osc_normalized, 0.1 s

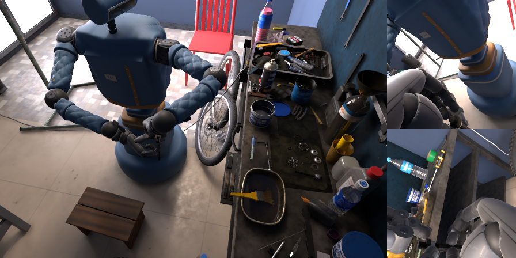R 505 311 85, -42 90 4, 81 40 -44, 0, tips 17 36 107, 24 52 109, 6 45 63, -14 43 56. L 506 308 131, 0 -1 -100, 69 72 -1, 24, tips 16 -27 123, 25 -67 124, 6 -67 124, -13 -40 66. Camera 1057 563 876, -63 -13 -76, -20 98 0

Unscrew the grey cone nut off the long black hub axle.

[0.000, 0.000, 0.000, 0.000, 0.000, 0.000, 1.00, 0.000, 0.000, 0.000, 0.000, 0.000, 0.000, 0.000, 0.000, 0.000, 0.000, 0.000, 0.000, 0.005, -0.001, -0.002, -0.001, -0.002, -0.303, 0.51, 0.000, 0.000, 0.000, 0.000, 0.000, 0.000, 0.000, 0.000, 0.000, 0.000, 0.000, 0.000]
